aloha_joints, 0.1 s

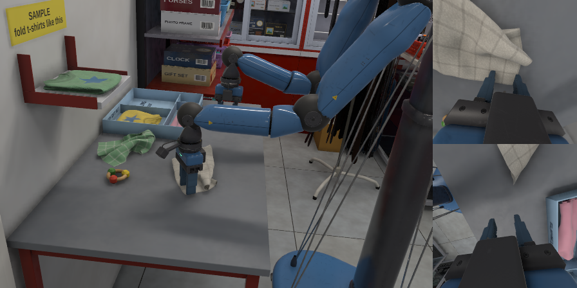R joints -5 11 99 6 -109 -78, 495 -160 923, 1 10 -99, 100 -9 0, 40. L joints -4 25 63 0 -88 -146, 583 179 835, 0 0 -100, -49 87 0, 41. Torso joints 755. Base. Camera 457 1141 1443, 5 -90 -43, -99 -8 7
[-0.071, 0.438, 1.096, 0.003, -1.531, -2.553, 0.44, -0.079, 0.187, 1.736, 0.106, -1.906, -1.366, 0.43, 0.755, 0.000, 0.000, 0.000]

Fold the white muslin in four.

[-0.071, 0.442, 1.083, 0.003, -1.522, -2.553, 0.41, -0.079, 0.188, 1.735, 0.106, -1.906, -1.366, 0.43, 0.755, 0.000, 0.000, 0.000]
